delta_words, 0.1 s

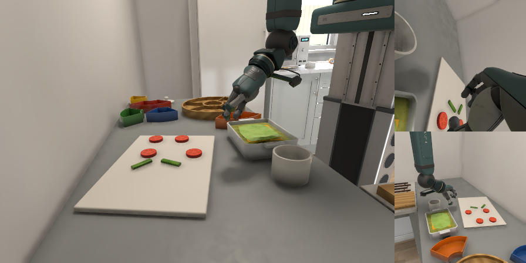R 73 175 535, -46 89 9, -51 -17 -84, 24, tips 15 19 110, 16 74 109, 6 44 70. Base. Camera 283, -2 36 93, 100 4 0

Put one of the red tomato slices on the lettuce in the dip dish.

R left 23 down 17 away 2 tipnear 6 cw 7 tipright 2 open 7t500495499i499505500m500500504
